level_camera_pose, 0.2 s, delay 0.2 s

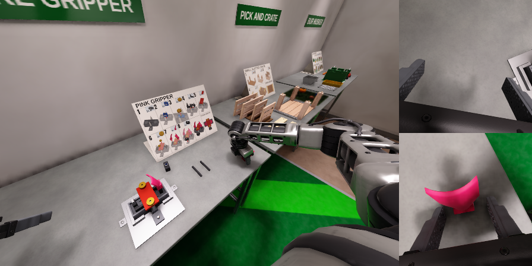R 222 507 452, 35 93 14, 39 0 -92, 58. L -426 349 121, -6 81 58, 100 0 9, 110. Base. Camera 525, 0 61 79, 100 0 0
R555627363535593514539500408058 L394587280494581558600500509110 B500500500

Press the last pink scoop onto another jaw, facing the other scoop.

R555627363535593514539500408018 L393587280
